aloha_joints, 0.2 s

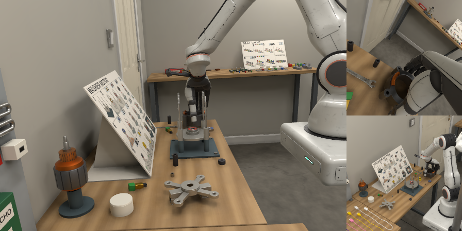R joints 33 19 119 -70 43 95, 459 -382 846, 0 0 -100, -4 -100 0, 128, tips 21 -8 177, 29 142 178, 6 141 178, -18 142 173, -40 141 149. Torso joints 470. Base. Camera 528 767 1165, 2 -96 -27, -100 0 -6
[0.575, 0.323, 2.075, -1.215, 0.753, 1.650, 0.94, 0.021, -0.008, 0.177, 0.029, 0.142, 0.178, 0.006, 0.141, 0.178, -0.018, 0.142, 0.173, -0.040, 0.141, 0.149, 0.470, 0.000, 0.000, 0.000]

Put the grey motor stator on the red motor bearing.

[0.575, 0.329, 2.079, -1.225, 0.748, 1.667, 0.94, 0.021, -0.008, 0.177, 0.029, 0.142, 0.178, 0.006, 0.142, 0.178, -0.018, 0.142, 0.173, -0.040, 0.142, 0.149, 0.470, 0.000, 0.000, 0.000]
